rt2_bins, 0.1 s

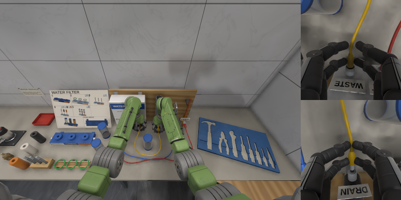R 569 -54 92, -2 8 -100, 0 100 8, 0, tips 19 -7 145, 18 10 146, -18 13 145, -18 -9 145. L 583 78 93, 1 -9 -100, -1 100 -9, 11, tips 19 15 145, 18 -12 144, -18 -14 144, -18 14 144. Base. Camera 116 0 834, 71 0 -71, 1 -100 0

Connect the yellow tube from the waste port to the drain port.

0 131 128 128 128 128 128 255 128 128 128 128 128 128 128 128 128 128 128 128 128 128 128 128 128 128 166 129 127 128 128 128 128 128 126 128 128 130 128 128 128 128
